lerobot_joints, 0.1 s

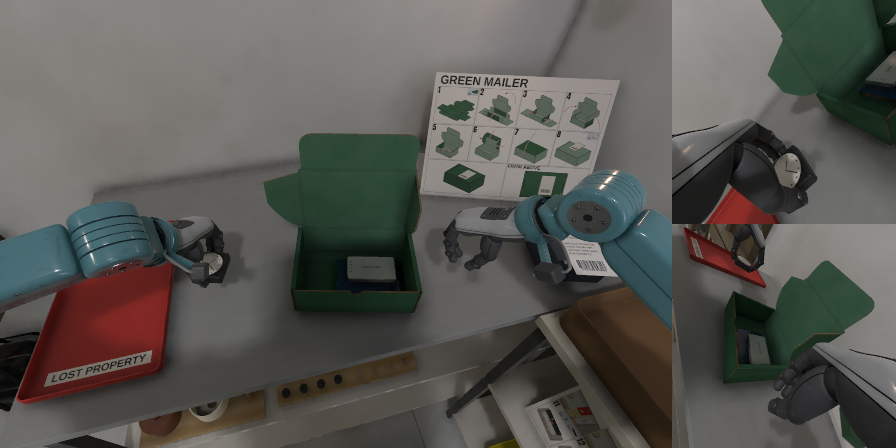R joints 31 46 -26 115 59 -74 -6, 458 -220 958, 0 0 -100, 71 70 0, 12, tips 15 33 125, 21 61 126, 4 60 125. L joints 54 58 -67 124 34 -72 62, 455 225 942, -1 0 -100, -100 8 1, 50, tips 16 -14 124, 20 -79 125, 3 -79 125. Torso joints 356. Base. Head 0 48. Camera 131 0 1411, 67 0 -74, 0 -100 0
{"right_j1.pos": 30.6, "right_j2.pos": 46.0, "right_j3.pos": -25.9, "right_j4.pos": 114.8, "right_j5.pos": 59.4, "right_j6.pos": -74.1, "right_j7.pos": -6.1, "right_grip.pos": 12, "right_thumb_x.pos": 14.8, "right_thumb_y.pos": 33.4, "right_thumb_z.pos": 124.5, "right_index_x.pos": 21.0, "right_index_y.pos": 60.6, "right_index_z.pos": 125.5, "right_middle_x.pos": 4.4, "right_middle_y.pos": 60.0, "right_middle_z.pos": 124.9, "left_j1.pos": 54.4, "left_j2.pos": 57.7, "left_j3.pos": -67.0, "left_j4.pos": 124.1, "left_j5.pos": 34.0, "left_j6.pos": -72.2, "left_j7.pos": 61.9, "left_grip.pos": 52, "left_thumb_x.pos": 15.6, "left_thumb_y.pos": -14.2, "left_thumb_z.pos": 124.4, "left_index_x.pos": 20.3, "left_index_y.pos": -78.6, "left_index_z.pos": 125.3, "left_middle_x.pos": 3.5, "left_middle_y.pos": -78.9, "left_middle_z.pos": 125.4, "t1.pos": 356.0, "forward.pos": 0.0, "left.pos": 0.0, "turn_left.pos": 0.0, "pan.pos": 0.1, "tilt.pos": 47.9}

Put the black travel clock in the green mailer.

{"right_j1.pos": 30.5, "right_j2.pos": 46.1, "right_j3.pos": -25.9, "right_j4.pos": 114.8, "right_j5.pos": 59.5, "right_j6.pos": -74.0, "right_j7.pos": -6.2, "right_grip.pos": 13, "right_thumb_x.pos": 14.7, "right_thumb_y.pos": 32.9, "right_thumb_z.pos": 124.6, "right_index_x.pos": 21.1, "right_index_y.pos": 60.8, "right_index_z.pos": 125.6, "right_middle_x.pos": 4.4, "right_middle_y.pos": 60.2, "right_middle_z.pos": 125.0, "left_j1.pos": 57.1, "left_j2.pos": 45.7, "left_j3.pos": -67.4, "left_j4.pos": 117.4, "left_j5.pos": 31.5, "left_j6.pos": -79.3, "left_j7.pos": 64.3, "left_grip.pos": 37, "left_thumb_x.pos": 18.5, "left_thumb_y.pos": -51.5, "left_thumb_z.pos": 114.2, "left_index_x.pos": 20.0, "left_index_y.pos": -54.2, "left_index_z.pos": 120.1, "left_middle_x.pos": 4.0, "left_middle_y.pos": -64.9, "left_middle_z.pos": 122.1, "t1.pos": 356.0, "forward.pos": 0.0, "left.pos": -0.1, "turn_left.pos": 0.0, "pan.pos": 0.2, "tilt.pos": 47.9}
